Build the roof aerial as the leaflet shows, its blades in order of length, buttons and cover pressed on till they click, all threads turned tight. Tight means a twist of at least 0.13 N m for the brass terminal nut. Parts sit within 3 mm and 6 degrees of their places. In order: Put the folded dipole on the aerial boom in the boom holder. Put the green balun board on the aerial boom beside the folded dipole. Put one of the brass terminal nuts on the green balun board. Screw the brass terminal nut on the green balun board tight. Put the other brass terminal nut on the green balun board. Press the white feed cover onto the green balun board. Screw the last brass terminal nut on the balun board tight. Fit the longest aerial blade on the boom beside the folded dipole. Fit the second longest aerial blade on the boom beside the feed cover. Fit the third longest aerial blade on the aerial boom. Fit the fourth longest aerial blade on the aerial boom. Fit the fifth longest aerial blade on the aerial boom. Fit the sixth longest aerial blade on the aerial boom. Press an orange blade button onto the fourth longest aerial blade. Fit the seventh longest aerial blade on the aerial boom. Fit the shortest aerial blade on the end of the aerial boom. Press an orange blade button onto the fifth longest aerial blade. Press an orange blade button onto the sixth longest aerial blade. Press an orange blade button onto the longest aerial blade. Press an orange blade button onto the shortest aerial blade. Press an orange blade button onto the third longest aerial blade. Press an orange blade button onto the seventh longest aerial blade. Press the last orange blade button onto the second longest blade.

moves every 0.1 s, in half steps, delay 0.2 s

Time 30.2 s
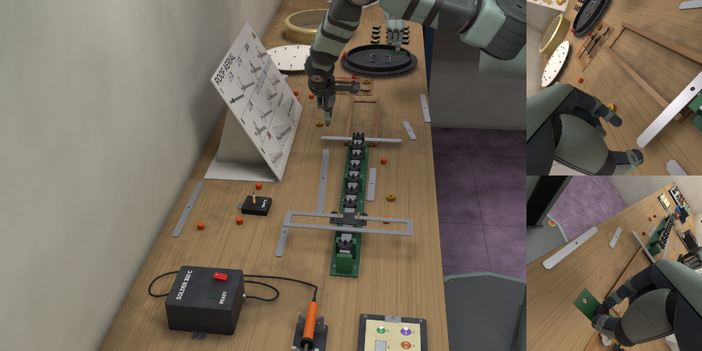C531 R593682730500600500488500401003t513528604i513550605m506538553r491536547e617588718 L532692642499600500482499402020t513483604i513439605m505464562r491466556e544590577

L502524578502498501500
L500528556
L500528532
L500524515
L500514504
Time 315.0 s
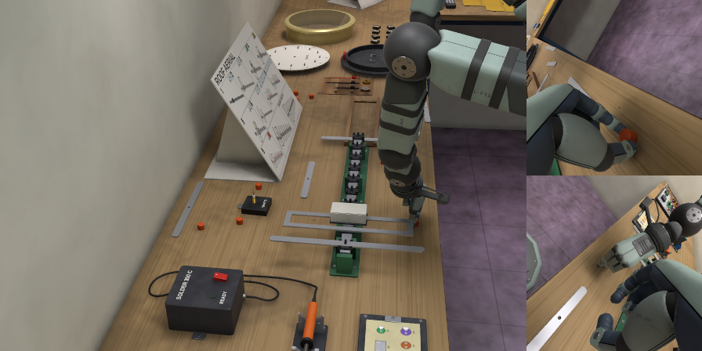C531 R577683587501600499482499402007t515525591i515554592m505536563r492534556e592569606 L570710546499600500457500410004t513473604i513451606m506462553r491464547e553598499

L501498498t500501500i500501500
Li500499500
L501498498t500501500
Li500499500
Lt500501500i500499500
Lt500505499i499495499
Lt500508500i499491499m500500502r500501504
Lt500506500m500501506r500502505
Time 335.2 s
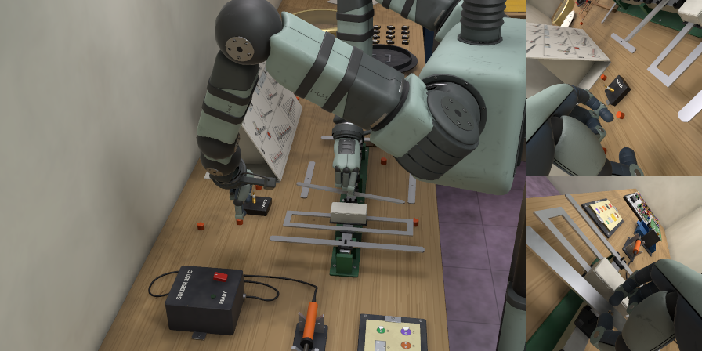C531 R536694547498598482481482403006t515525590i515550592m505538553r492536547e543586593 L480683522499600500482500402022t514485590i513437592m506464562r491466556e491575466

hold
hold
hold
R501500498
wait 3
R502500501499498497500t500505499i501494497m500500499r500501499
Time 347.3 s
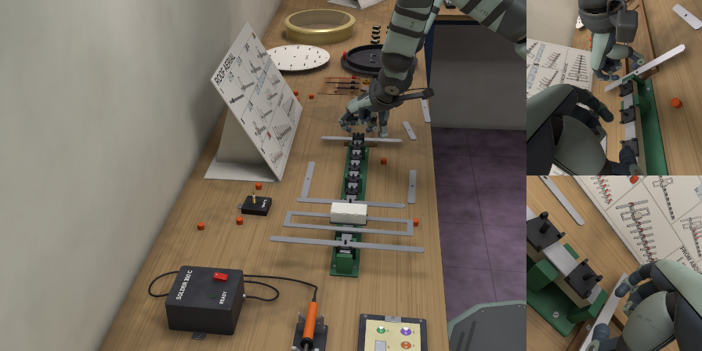C531 R552704635501600499402501518022t513515591i514564592m505536562r492534555e606592645 L555683597500600501534501406022t514485590i513437592m506464562r491466556e568572543

R502524501501502503500
R503516499
R503508499500500500500
R502502501
R502500505
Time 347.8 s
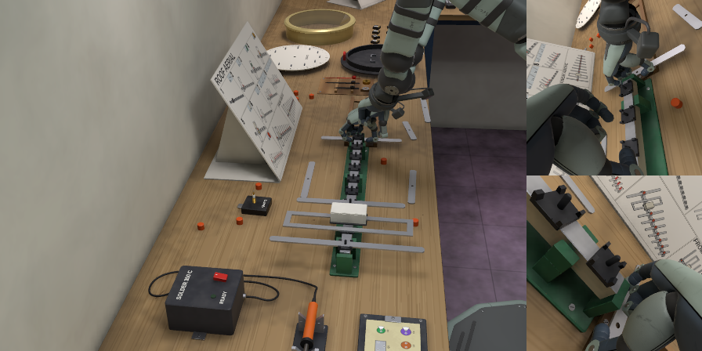C531 R553711635500600500402500519022t513515591i514564592m505536562r492534555e604598645 L555683597500600501534501406022t514485590i513437592m506464562r491466556e568572543

R505498510
R507498516
R506498522
R507498526
R508498529
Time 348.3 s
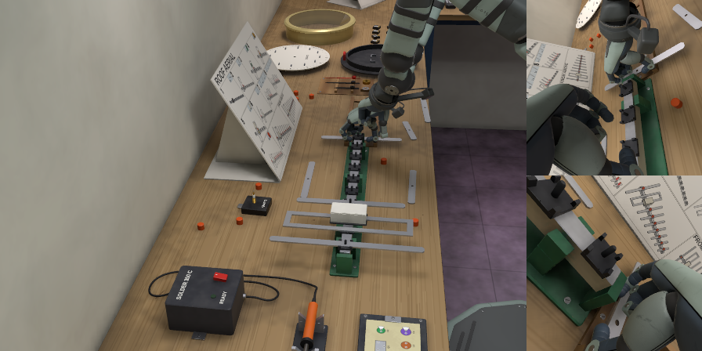C531 R553711637500600500402500519022t513515591i514564592m505536562r492534555e604599646 L555683597500600501534501406022t514485590i513437592m506464562r491466556e568572543

R507500526
R505500519
R505498510
R504494501
R503488497
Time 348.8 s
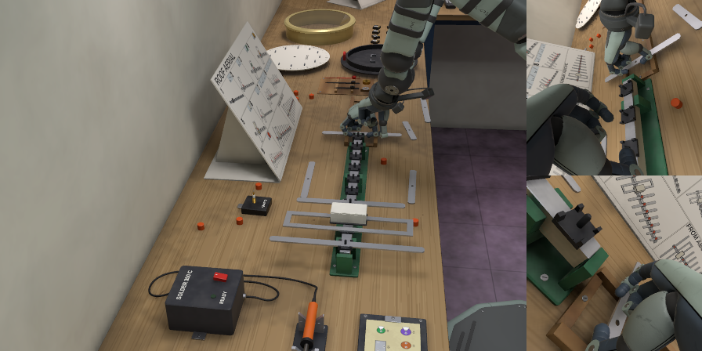C531 R554711643500600499402500519022t513515591i514564592m505536562r492534555e605598650 L555683597500600501534501406022t514485590i513437592m506464562r491466556e568572543

R501482496
R501482496
hold
hold
hold
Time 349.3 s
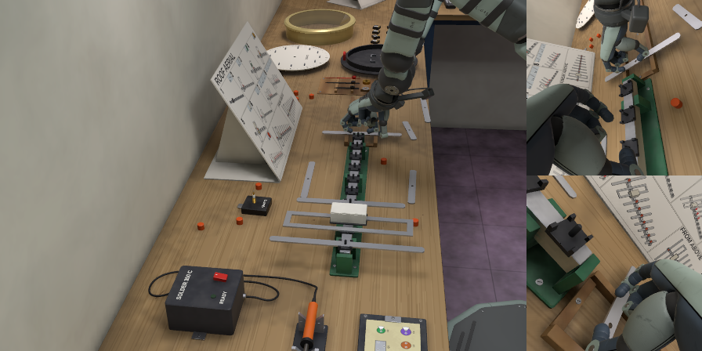C531 R554708643500600500402500519022t513515591i514564592m505536562r492534555e606595650 L555683597500600501534501406022t514485590i513437592m506464562r491466556e568572543

R502478501t500504500i500496500 L502504516499504502500t500497500i501504500
R505460504t500502499i500498499 L504508534499510502500t499500500i500502499
R521454519500498500500t501505499i501495498m500500498r500500498 L503514553500516500500t500497500i501504499m500500499r500500498
R543460538500496500500t500501500i500498500m500501500r500499500 L503518568500520500500t500499500i500501500m499500501r501500500
R566474561499494502500i500499500 L504522583500524500500i500501500
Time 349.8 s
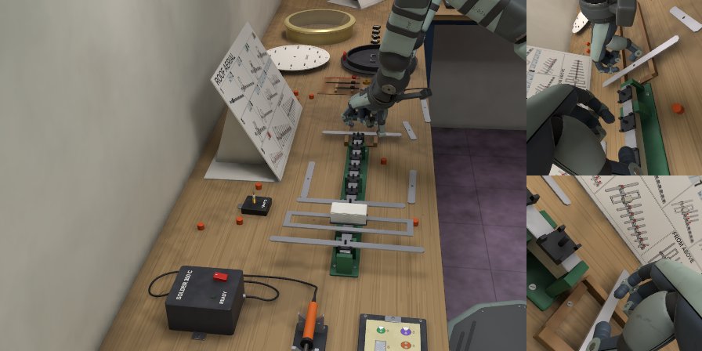C531 R555703643500600500402500518019t513518590i514561591m505536562r492534555e607591650 L555684602499600500529501404020t513484590i514439591m506464562r491466556e568573546

R584488576500494500500t500502500i500497500m500500499r500500499 L503526596500528500500t500497499i500503499m500500499r500500499
R594496584500492500500t500499500i500500501m500500501r500500501 L503528607500530500500t500499500i500500501m500499500r499500500
R599498586500492500500t501500500 L502530608500532500500i500499500
R601500587498492499500m500500501r500500501 L502530600502530501500m500500501r500500501
R597502586498492499500i500501500 L501530584502526501500
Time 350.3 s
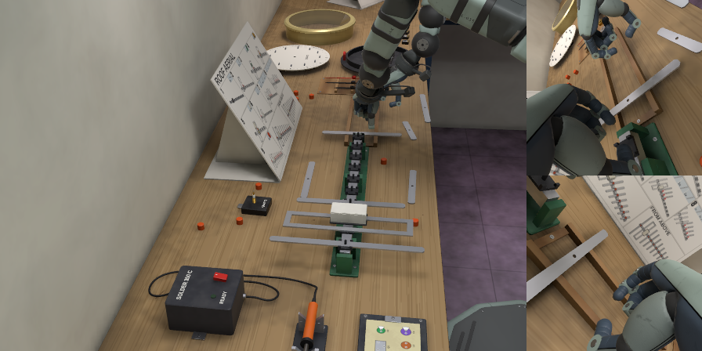C531 R572698660500600500401500513015t514520590i514558591m505537561r492534554e618582665 L555691624500600500507500400016t514481590i514442591m505464562r491466555e567584562

R590506576500492500500 L501530567502520501500
R581514568500492500500 L501530548502516501500
R561526552500494500500 L500528528502510501500
R542534536503496499500 L500522511
R524534520 L499512502500502500500
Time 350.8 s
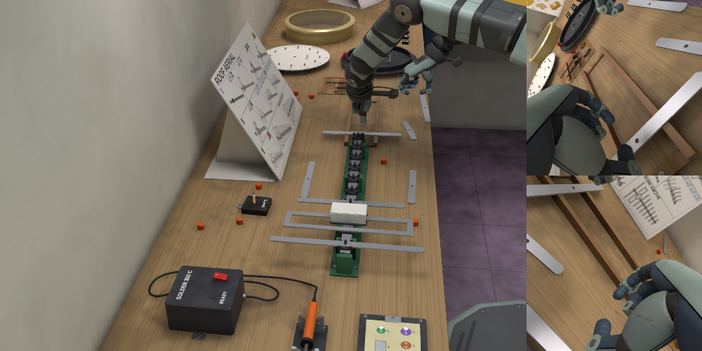C531 R598699682499600499400500507017t514519590i514560592m505537563r492534555e637584686 L556699646500600500484500401017t514481590i514440591m505464563r491466556e569601576

R513526510500498500500
R504514501
R503504499
hold
hold
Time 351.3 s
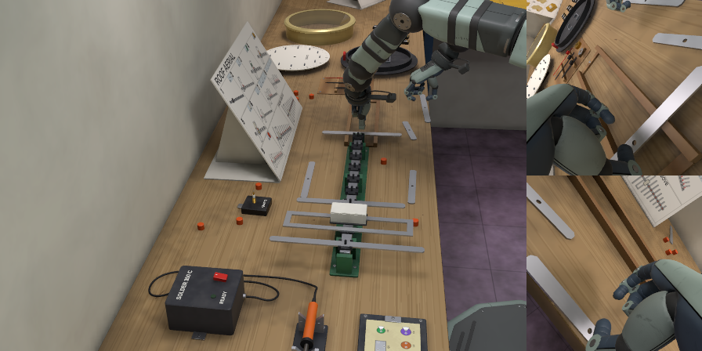C531 R604707688500600499400500504017t514519590i514560592m505537563r492534555e640592691 L556703648500600500482500402017t514481590i514440591m505464563r491466556e570605578

hold
hold
L500498496
R500496496
L500498496
R501498496
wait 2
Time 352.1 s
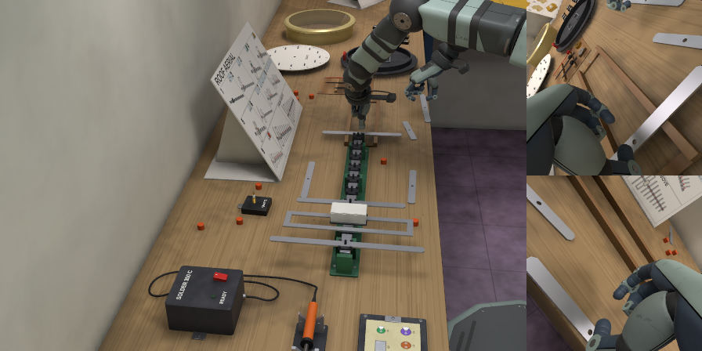C531 R604707688500600499400500504017t514519590i514560592m505537563r492534555e640592691 L555703647500600500482500402017t514481590i514440591m505464563r491466556e570605577

L503510499
L503520499502498501500
L503526499
L501526498
L501520498
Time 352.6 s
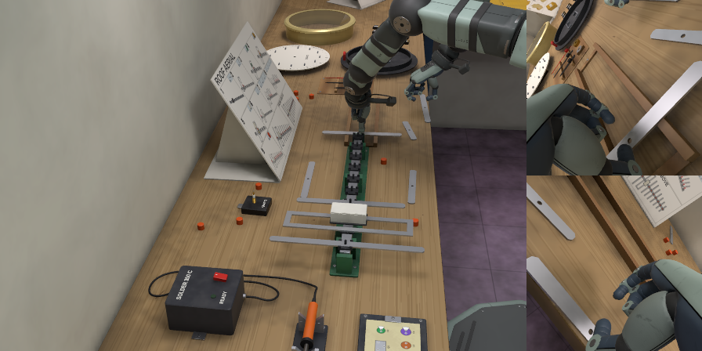C531 R604707688500600499400500504017t514519590i514560592m505537563r492534555e640592691 L555705647500600501483501402017t514481590i514440591m505464563r491466556e569607578

L501514498
hold
hold
hold
Lt501497500i500503500
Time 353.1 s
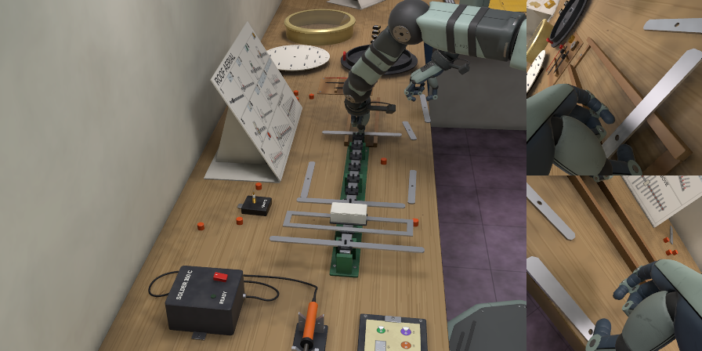C531 R604707688500600499400500504017t514519590i514560592m505537563r492534555e640592691 L555710648500600501483501401017t514481590i514440591m505464563r491466556e570612578

Lt501495500i501504500
Li501504500
Li500504500
Lt500498500i500504501
Li500504501
Lt500498500i501505500
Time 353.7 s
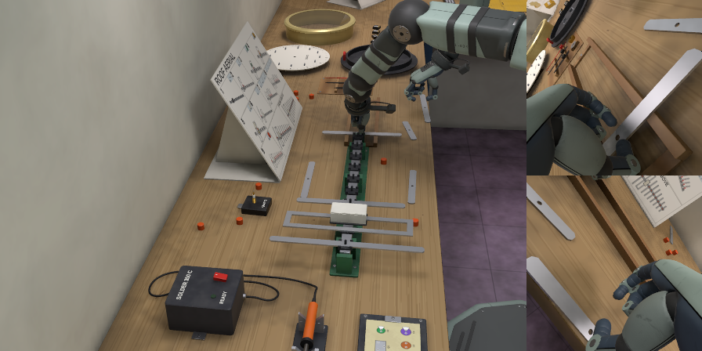C531 R604707688500600499400500504017t514519590i514560592m505537563r492534555e640592691 L555710648500600501483501401009t515476590i515445591m505464563r491466556e570612578

Lt500497500i501505500
Lt500497500i501505500
Lt500501499i500501499
Lt500498498i500503497m500500499r500500499
Lt500497498i500503497m500500497r500500497
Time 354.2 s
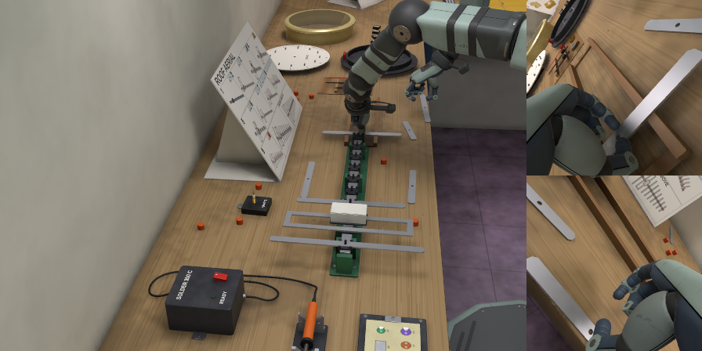C531 R604707688500600499400500504017t514519590i514560592m505537563r492534555e640592691 L555710648500600501483501401005t514474591i515450593m505464562r491466556e570612578

Lt501495498i501504498
Lm500500497
Lm500500497r500500498
Lr500500498
Lm500500497r500500498
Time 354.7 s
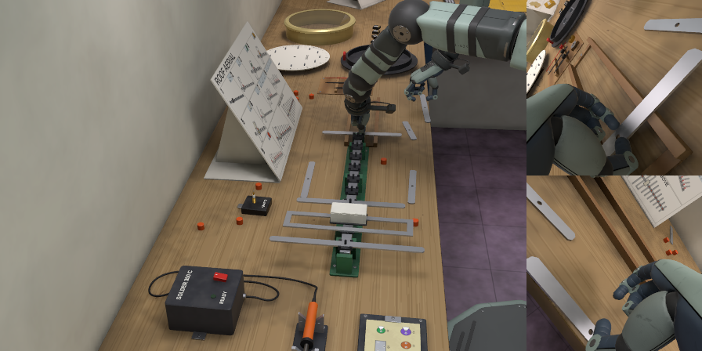C531 R604707688500600499400500504017t514519590i514560592m505537563r492534555e640592691 L555710648500600501483501401005t515474590i516450591m505464559r491466553e570612578

R504502500500502500500
R510508502502506501500 Li500505498m500500497r500500498
R514514501502510501500
R514518501500512500500
R512520503500510500500 Lm500499499r500499498
R508520501
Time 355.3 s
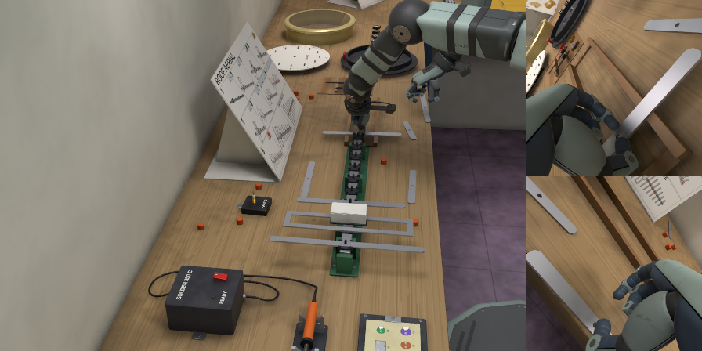C531 R605709688499600500400500507017t514519590i514560592m505537563r492534555e640594692 L555710648500600501483501401005t515474590i515450591m505463555r491466550e570612578

R503516499
R501512498
Lm500499499r500499499
R503502497
hold
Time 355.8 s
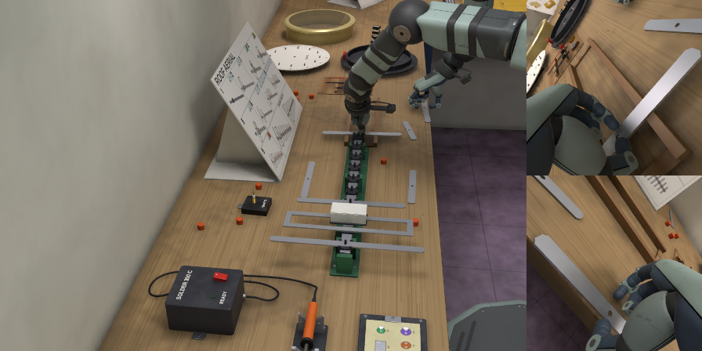C531 R607714689499600499401499513016t514519590i514560591m505537563r492534555e640599694 L555710648500600501483501401006t515474590i515450591m505463553r491465548e570612578

hold
Rt500503500i500497500
Rt500505500i500496500
Ri500496500
Ri500496501
Ri500496501
R501502498t500501500i500496501
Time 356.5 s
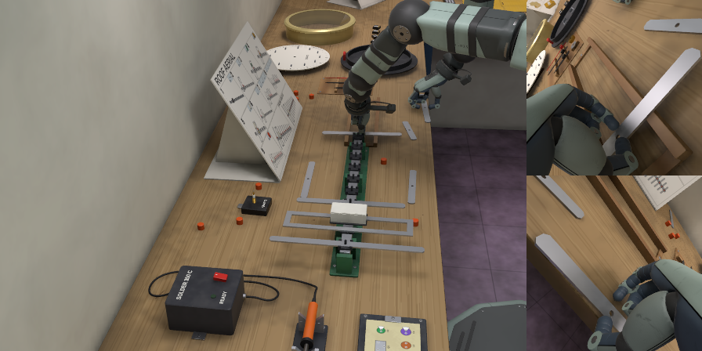C531 R607714689499600499401499513011t514523590i514557591m505537562r492534555e640599694 L555710648500600501483501401006t515474590i515450591m505462553r491464547e570612578

Rt500502500i500496500
R503504497t500503500i500496500
Ri500496501
Rt500498501i500500501
Rt500501499i500499499m500500499
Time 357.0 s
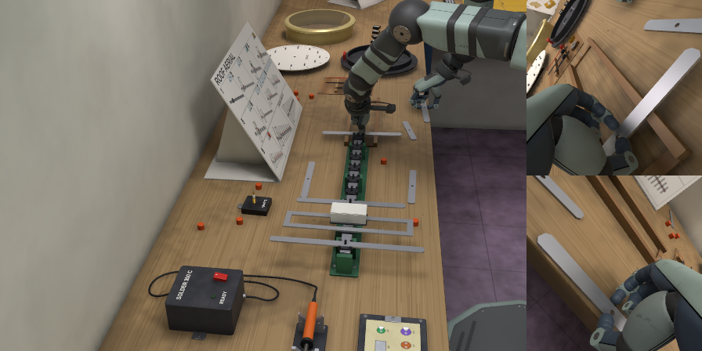C531 R607714689499600499401499513007t514525590i515552591m505537562r492534555e640599694 L555710648500600501483501401006t515474590i515450591m505462553r491464547e570612578

Rt501503499i501498499m500500497r500500498
hold
Ri501497500m500500497r500500497
R503502497m500500497
hold
R503502497t500503499i500496499m500500497r500500498
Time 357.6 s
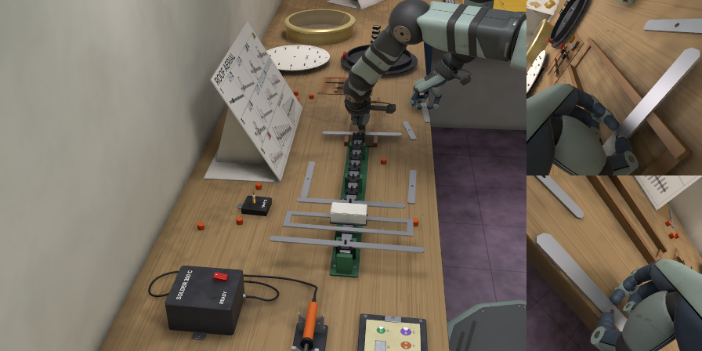C531 R607714689499600500401499513005t515526590i516551591m505537559r492534553e640599694 L555710648500600501483501401006t515474590i515450591m505462553r491464547e570612578

R503496497 L501494498
R503488497 L501486498
R501470498t500504499r500501498 L501470496
R501452496t501505498i501495498m500500499 L501454496
R500434496 L500438494
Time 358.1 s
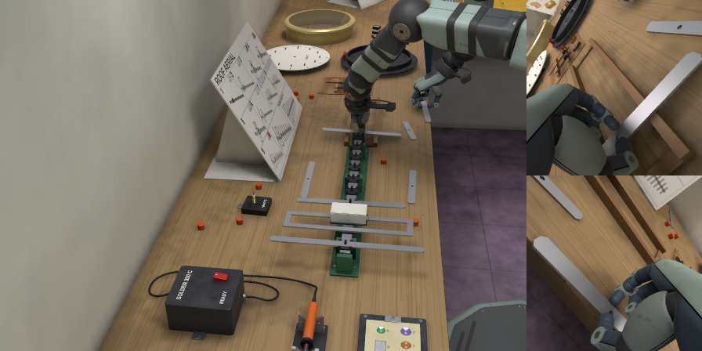C531 R607713689500600499401500513005t514526590i515550591m505537556r492534551e641598693 L555708648500600501483501401006t515474590i515450592m505462553r491464547e570611578

R499418497m500501498r500501498 L500424485
R499406497 L496426462
R496396499 L487442428
R486400503 L482466405e481452439
R470410512 L479482395e479466434
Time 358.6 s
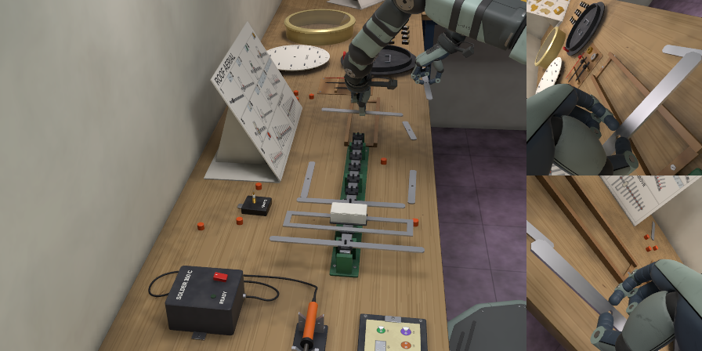C531 R607692689499600499401499513006t515526590i516550592m505538554r492535548e645579688 L554691642499600501483501401006t515474590i515450592m505462553r491464547e570595574

R456438519501500498500 L480494393e480476436
R448472523 L481500396498502499500e482482437
R453496522 L479500395t499496498
R469510514 L481500396
R483508506 L482498394
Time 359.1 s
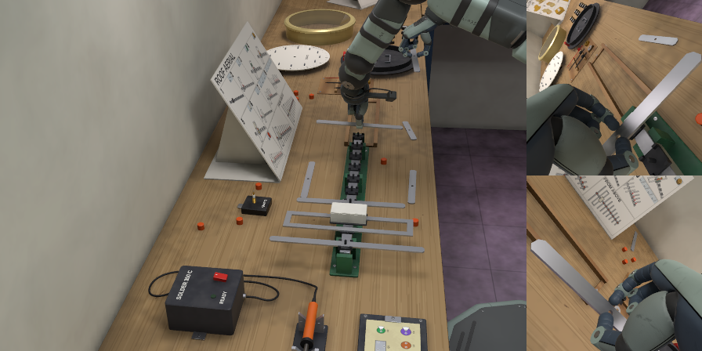C531 R596676693500600500401500512006t515526590i516550592m505538553r492535547e646564677 L548688614499600501482501402006t515474590i515450592m505462553r491464547e565584557

R496502500500500500500 L482498394
L482498394
L482500394
L480504398
L482508405
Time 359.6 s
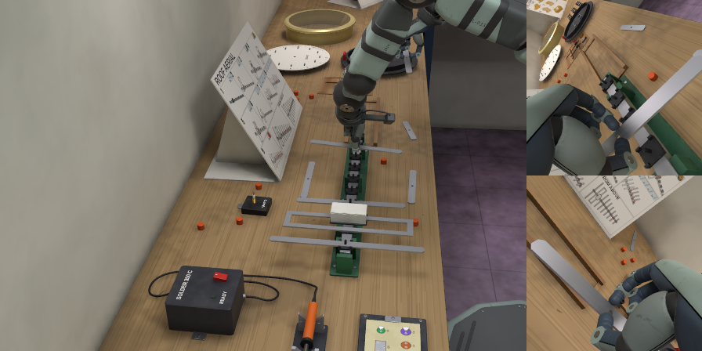C531 R593677695500600499401501512006t515526590i516550592m505538553r492535547e643567677 L543688586499600501482500402006t514474590i515450592m505462553r491464547e562581539

L485514417
L489522435
L493528457
L497526475
L499518491
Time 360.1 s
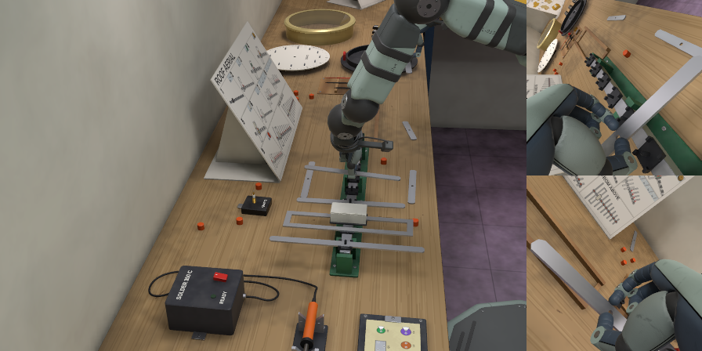C531 R593677695500600499401500512006t515526590i516550592m505538553r492535547e643567677 L538692563500600500482500402006t514474590i515450592m505462553r491464547e562583525

hold
L502500501
hold
hold
hold
hold
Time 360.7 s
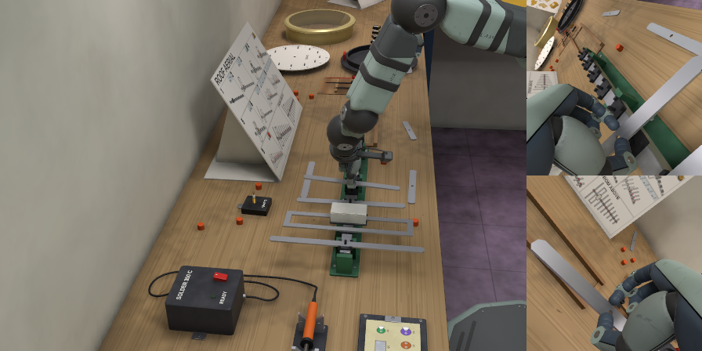C531 R593677695500600499401500512006t515526590i516550592m505538553r492535547e643567677 L538695561500600500482500402006t514474590i515450592m505462553r491464547e560587524

R504500501 L502498501
hold
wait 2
L503500499501500498500
L503502499500498494500
L503504497499498491500
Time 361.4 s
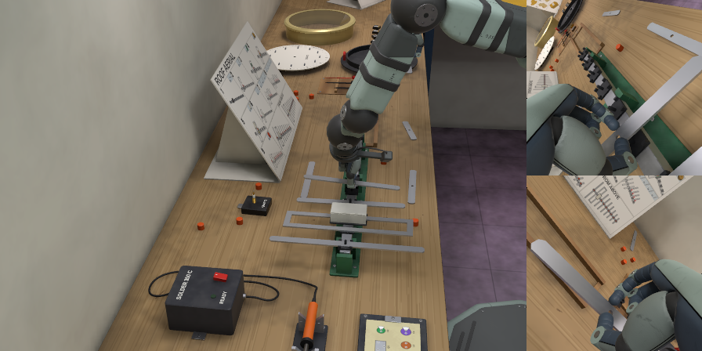C531 R593678695500600499401500512006t515526590i516550592m505538553r492535547e643567678 L538695562500600500482500402006t514474590i515450592m505462553r491464547e560587524

L503504497500498489500
L503504499501498492500
L503506499
L503508499
L503506499
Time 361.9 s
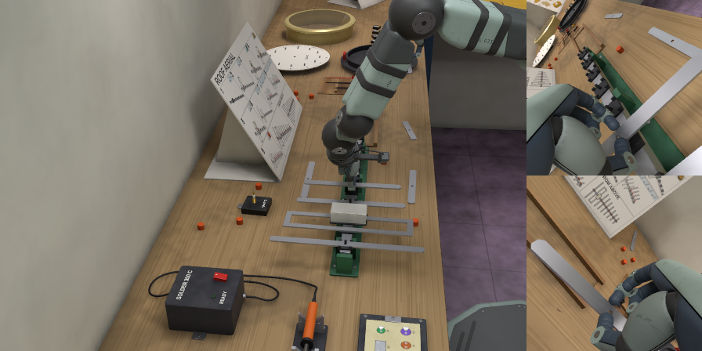C531 R593678695500600499401501512006t515526590i516550592m505538553r492535547e643567678 L538697561507600500484501401006t514474590i515450592m505462553r491464547e559590523

L502506501
L502508501
L503508499
L503508499
hold
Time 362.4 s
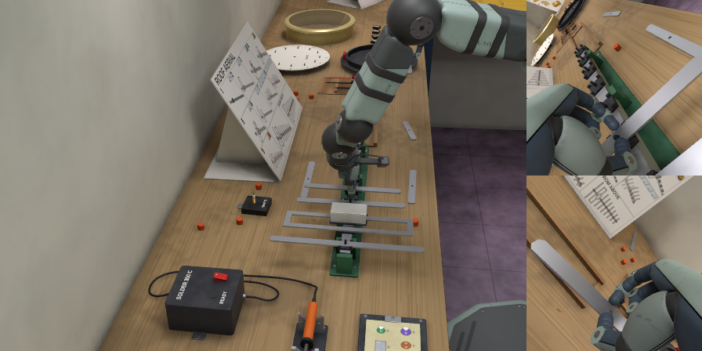C531 R593678695500600499401500512006t515526590i516550592m505538553r492535547e643567678 L538699561507600500484502401006t514474590i515450592m505462553r491464547e559592524

L503498499
hold
hold
hold
hold
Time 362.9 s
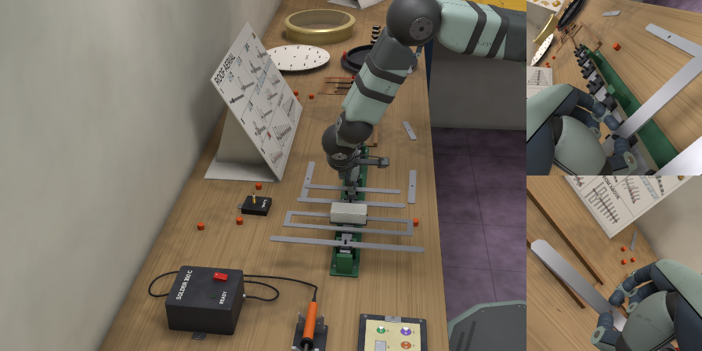C531 R593678695500600499401501512006t515526590i516550592m505538553r492535547e643567678 L538699561507600500484502401006t514474590i515450592m505462553r491464547e558592524

hold
L502498501t501497499i501504498
L502496501t500499500i500501500
Lt500501500i500499500
hold
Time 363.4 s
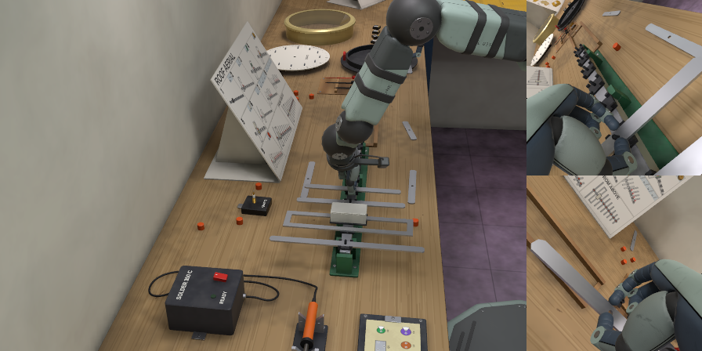C531 R593678695500600499401501512006t515526590i516550592m505538553r492535547e643567678 L538699561507600500484501401006t514474590i515450592m505462553r491464547e558592524

Lt500501500i500498500
Lt500503500i500495500m500501503r500501502
Lt500505500i499493500m500500505r500501504
Lt500504500m500500505r500500505
R501496498 L501496498t500501501m500500505r500501505
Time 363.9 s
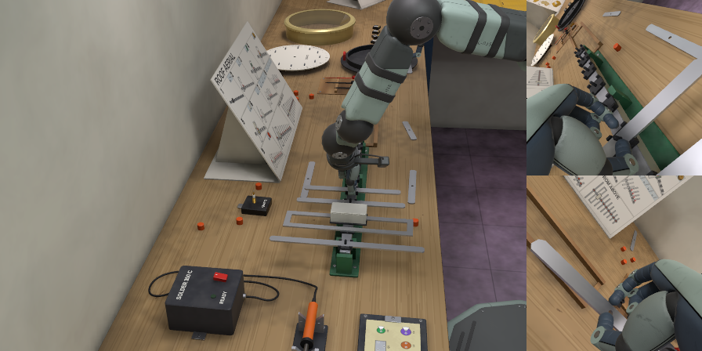C531 R593678695500600499401500512006t515526590i516550592m505538553r492535547e643567678 L538699561507600500484502401010t514477590i515446592m505462554r491465548e559592524

R499482491500498500500 L501486498m500501504r500501504
R493468480500494500500 L503472499t500499500m500501504r500501503
R483466457500492500500 L503458499r500500502
R473472433500488500500 L503450499
R460482416500486500500 L503450499500500504500
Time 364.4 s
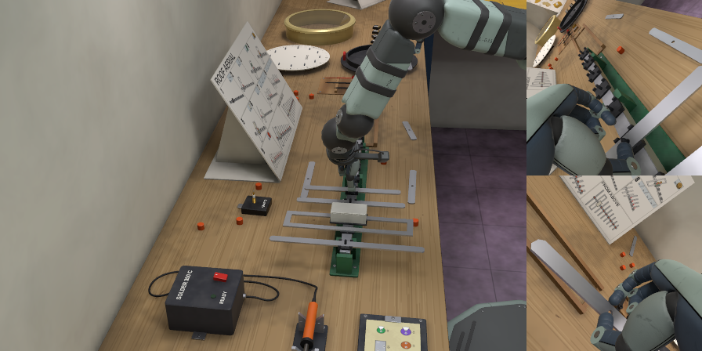C531 R592674694501600499401501510006t515526590i516550592m505538553r492535547e644564675 L538696561507600500484502401014t514479591i514442592m505463561r492466554e559589523

R453490402500486500500 L502456501500500511500
R452496397500484500500 L502466501500500511500
R452498397500484500500 L503476499499500508500
R452500397499484502500
R452500397499484502500
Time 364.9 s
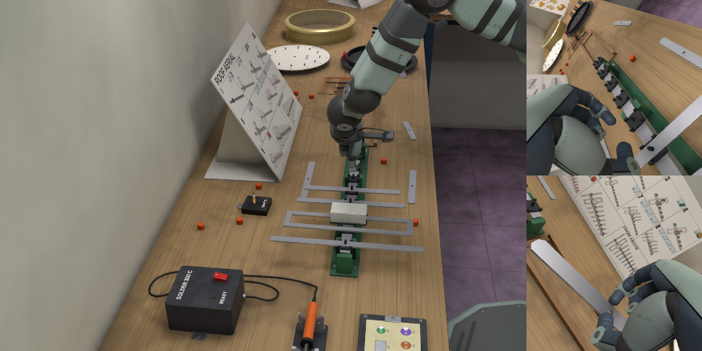C531 R579670668501600500400501496006t515526590i516550592m505538553r492535547e635560662 L538684562501600501484501401014t514479590i514442592m505463562r491466555e564578523

R452500397500484500500 L502498501
R452500397500484500500
R454498398500484500500
R454498398499484502500
R455504403499486502500e473522470
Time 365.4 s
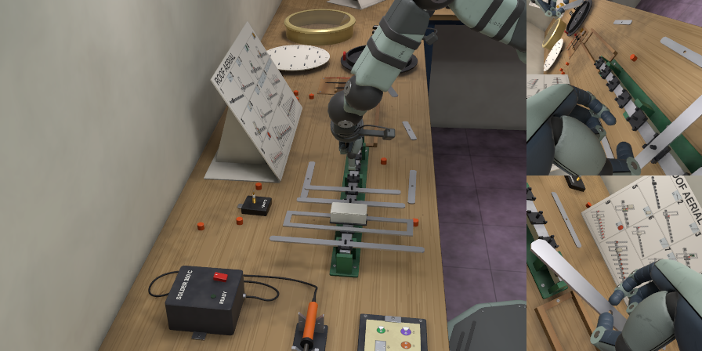C531 R566671639501600500402501481006t515526590i516550592m505538553r492535547e625561645 L538683561500600500484500401014t514479590i514442592m505463562r491466555e565577523

R459510408500486500500e471530497
R465516426500488500500e470536505
R475524443499490502500e469540507
R487528467499494502500e474536505
R494524483
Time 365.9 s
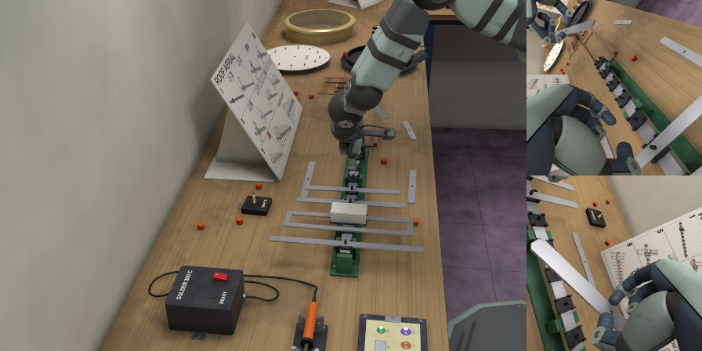C531 R554674615501600500405501469006t515526590i516550592m505538553r492535547e618567638 L538683561500600500484500401014t514479590i514442592m505463562r491466555e565577523

R500514494500498500500
hold
hold
hold
hold
hold
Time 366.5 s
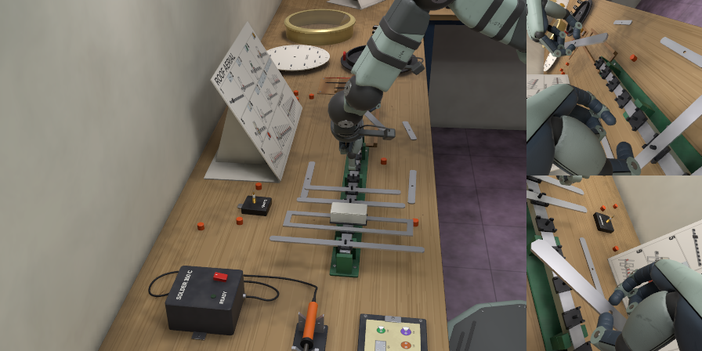C531 R552678612501600500406501466006t515526590i516550592m505538553r492535547e614573638 L538683561500600500484500401014t514479590i514442592m505463562r491466555e565577523

R503498503
hold
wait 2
B500499502
B502495509
B504489518
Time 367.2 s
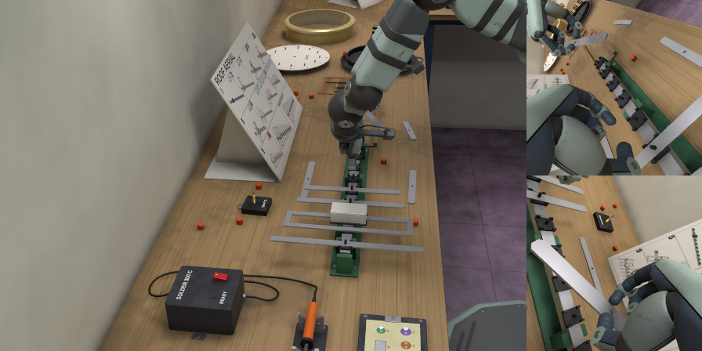C531 R552678612501600500406501466006t515526590i516550592m505538553r492535547e614573638 L538683561500600500484500401014t514479590i514442592m505463562r491466555e565577523

Rt501505499i501494497m500500499r500501499 B507483528
B509479536
B511474545
B512469553
B514465560
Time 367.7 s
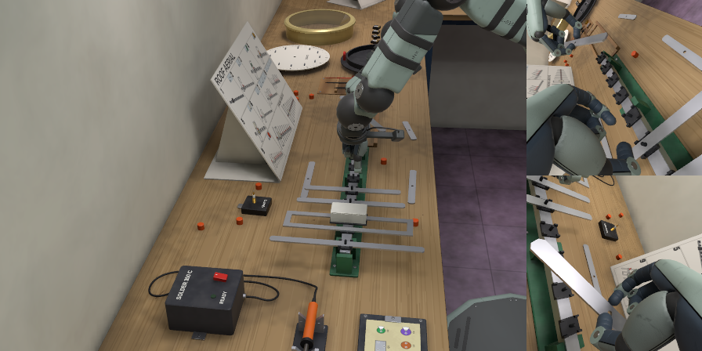C531 R549678609501600500410501457006t515525591i516549591m505538553r492536547e609573641 L540683558500600500494500400014t514479590i514442592m505463562r491466555e570577522

B516462566
B518460571
B519458575
B520455578
B521454580
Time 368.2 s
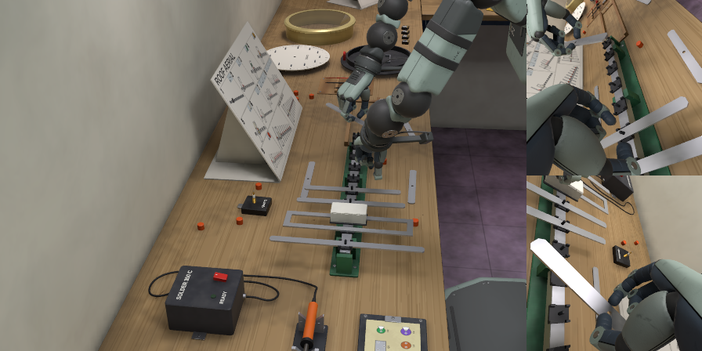C531 R544678602501600500423501436006t515525592i516549591m505538552r492536547e595573647 L548683549500600500518500402014t514479590i514442592m505463562r491466555e585577522

B521454580
B521454581
B520455579
Rt500507497i500496498 B520456577
B518459572
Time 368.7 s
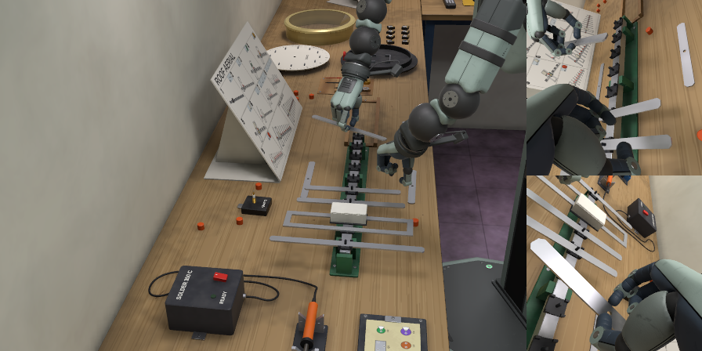C531 R540678591501600500445501416006t515525592i516549591m505538552r492536547e575573649 L559683542500600500547500412014t514479590i514442592m505463562r491466555e602577527

B516462567
B515465563
B514469555
B512473547
B509477538
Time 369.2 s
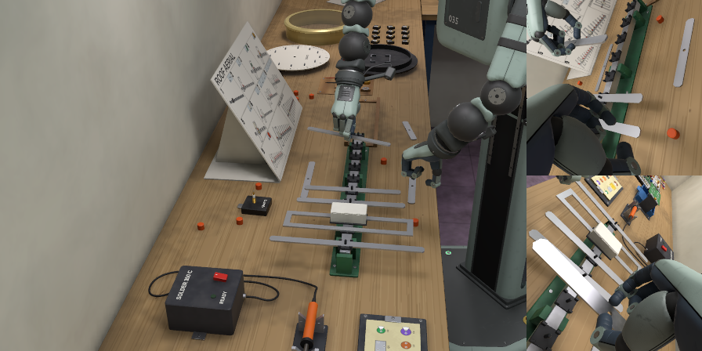C531 R539678580501600500469501405006t515525592i515549591m505538552r492536547e558573645 L571683538500600500568500427014t514479590i514442592m505463562r491466555e617577535

B506482530
B505488522
B503494512
hold
hold
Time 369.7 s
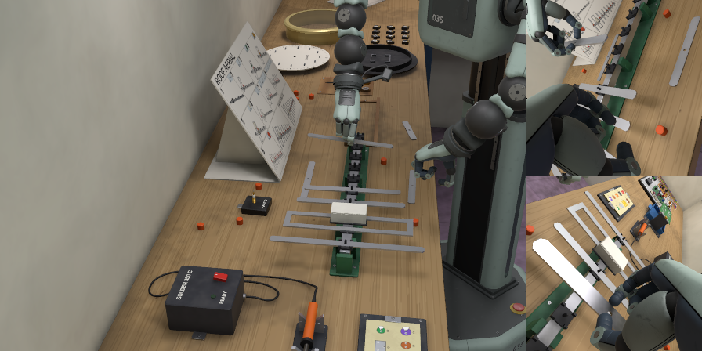C531 R540678576501600500481501402006t515525592i515549591m505538552r492536547e549573642 L576683538500600500576500435014t514479590i514442592m505463562r491466555e623577541

hold
hold
hold
hold
hold
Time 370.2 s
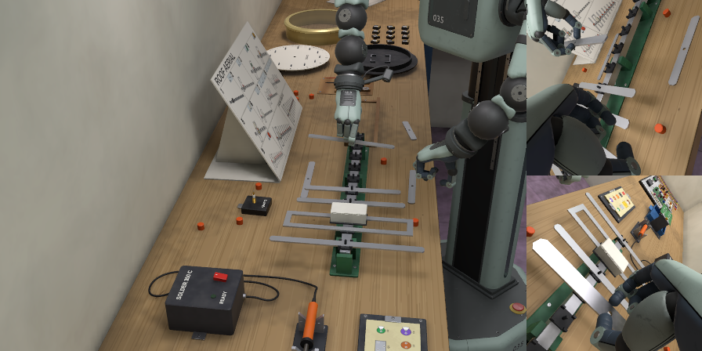C531 R540678575501600501481501402006t515525592i515549591m505538552r492536547e549573642 L576683537500600500576500436014t514479590i514442592m505463562r491466555e623577541

hold
R502512501498500499500
R503528499495498496500
R503542497493496495500
R503550497491496494500
R505552498492498493500
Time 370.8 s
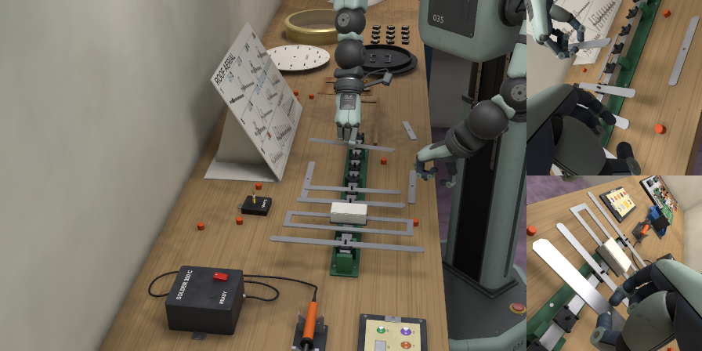C531 R540680575501600500481500402006t515525592i515549591m505538552r492536547e547575641 L576683537500600500576500436014t514479590i514442592m505463562r491466555e623577541

R505546498493498495500
R505532498493498495500
R504520500
R501510503
hold
